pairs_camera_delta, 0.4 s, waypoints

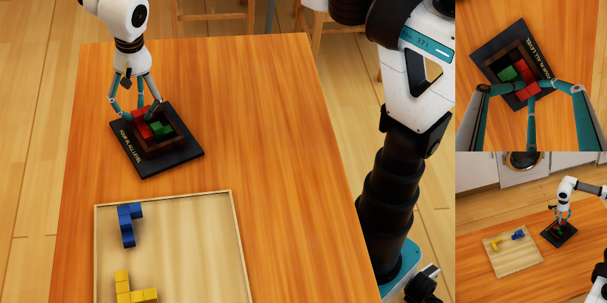R -206 -91 1392, -1 65 76, -84 -41 34, 27, tips 0 -19 199, 20 11 200, -15 10 200. Base. Camera 1050, 0 -66 -75

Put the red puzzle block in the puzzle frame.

position x=-1 y=+6 z=+7 grip=-15 thumb thumb_x=+0 thumb_y=+10 thumb_z=-3 index index_x=-8 index_y=-4 index_z=-2 middle middle_x=+14 middle_y=-13 middle_z=-6 | base forward=+0 left=+0 turn_left=+0.0
